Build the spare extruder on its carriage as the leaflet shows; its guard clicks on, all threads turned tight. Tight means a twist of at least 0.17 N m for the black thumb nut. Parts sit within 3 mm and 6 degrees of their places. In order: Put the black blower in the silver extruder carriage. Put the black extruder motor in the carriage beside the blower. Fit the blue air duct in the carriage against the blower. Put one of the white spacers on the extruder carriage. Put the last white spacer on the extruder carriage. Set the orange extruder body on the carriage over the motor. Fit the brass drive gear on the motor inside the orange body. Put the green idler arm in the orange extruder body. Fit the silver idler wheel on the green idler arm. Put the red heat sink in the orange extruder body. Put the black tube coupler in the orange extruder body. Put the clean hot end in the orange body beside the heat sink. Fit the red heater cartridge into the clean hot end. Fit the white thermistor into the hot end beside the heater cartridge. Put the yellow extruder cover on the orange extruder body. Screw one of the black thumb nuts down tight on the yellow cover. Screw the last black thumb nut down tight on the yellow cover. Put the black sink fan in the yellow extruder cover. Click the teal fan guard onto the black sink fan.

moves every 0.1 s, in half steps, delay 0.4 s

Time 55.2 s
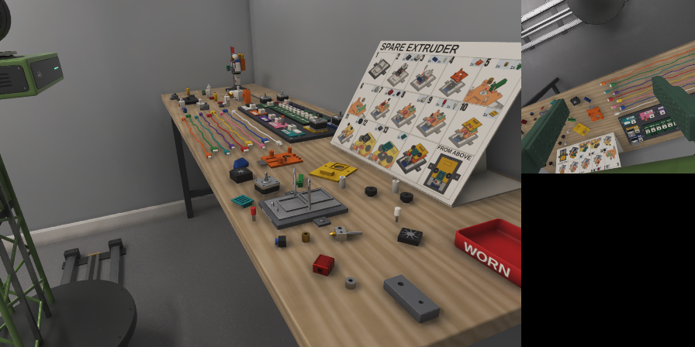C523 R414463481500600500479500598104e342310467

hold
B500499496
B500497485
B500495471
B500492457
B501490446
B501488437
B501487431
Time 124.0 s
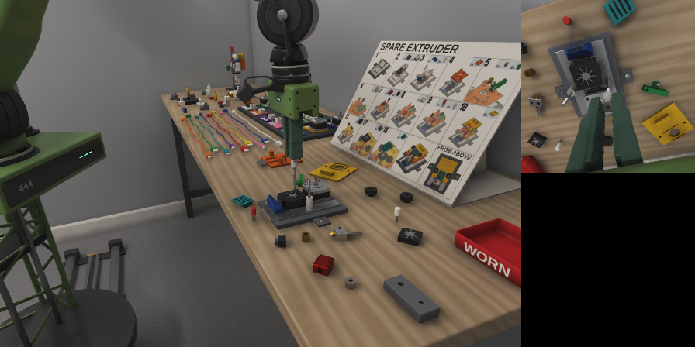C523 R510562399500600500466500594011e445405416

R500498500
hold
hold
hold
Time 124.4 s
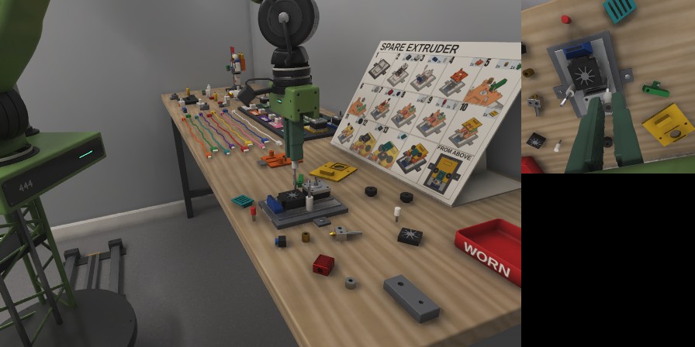C523 R510563400500600500466500594012e446405416

hold
hold
R499494498
R497488500
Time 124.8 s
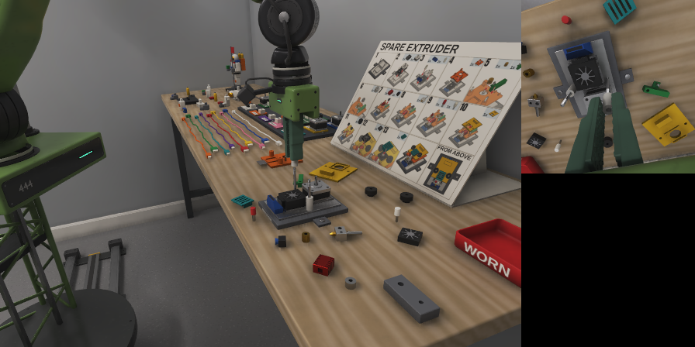C523 R510563400500600500466500594011e445405416

R497490500500500497500
hold
R500500500500500500500
hold
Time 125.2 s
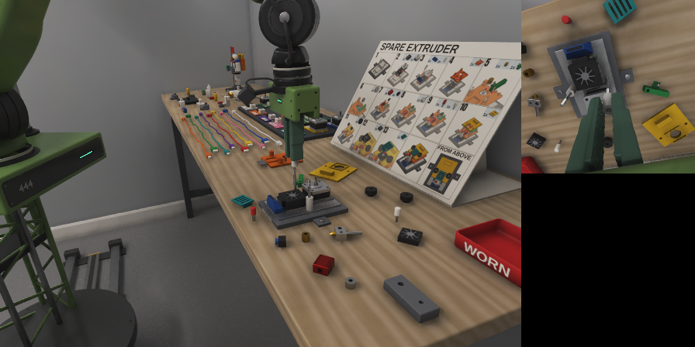C523 R510562399500600500466500594011e445405416

hold
R500504500502500496500
R503510500505500491500
R503510500506500488500
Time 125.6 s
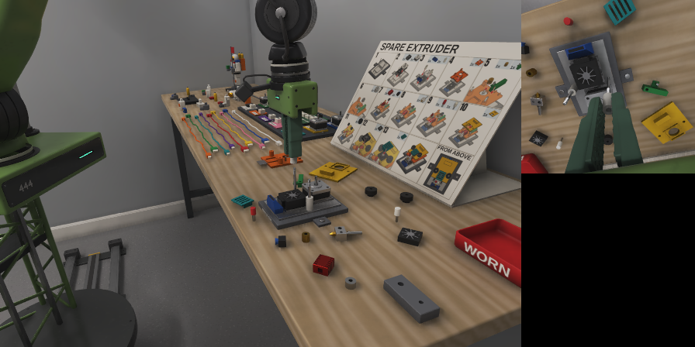C523 R510561399501600500466501594011e444404417

R502510499
R500510500500500497500
R500512500
R500512500
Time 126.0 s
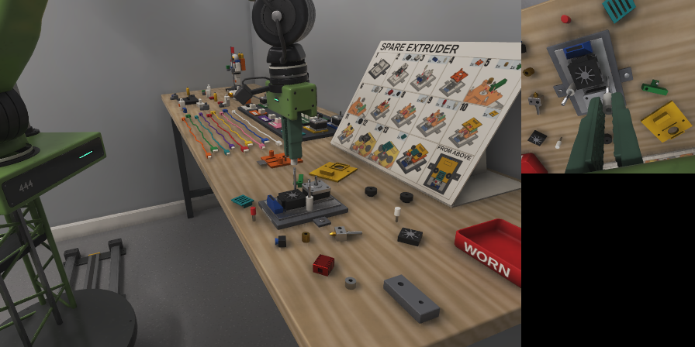C523 R510562400504600501466500594011e444404416

R500512500
R500512500
R500510500
R500512500
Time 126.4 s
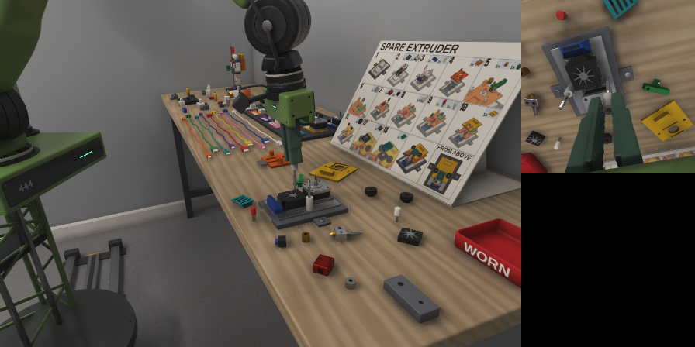C523 R510564399507600503466500594011e444405415

R500512500
R500512500
R500510500
R500510500
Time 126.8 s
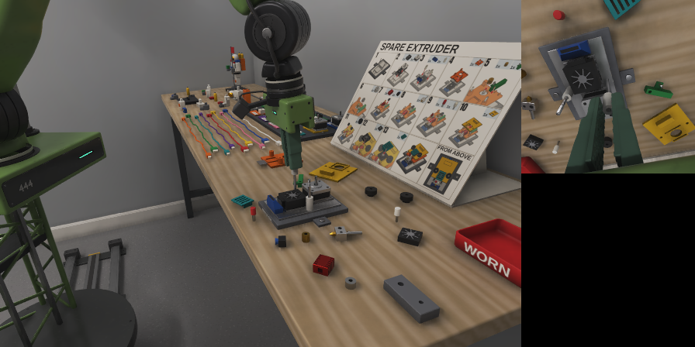C523 R510567399507600503466500594011e446406414

R500510500
R500512500
R500512500
R500512500
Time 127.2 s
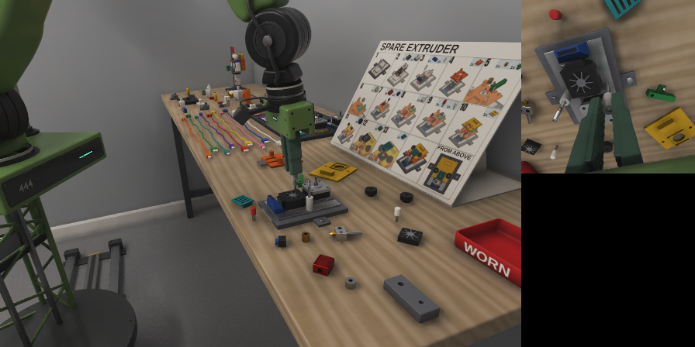C523 R510570399507600503466500594011e448408414

R500512500
R500512500
R500512500
R500510500
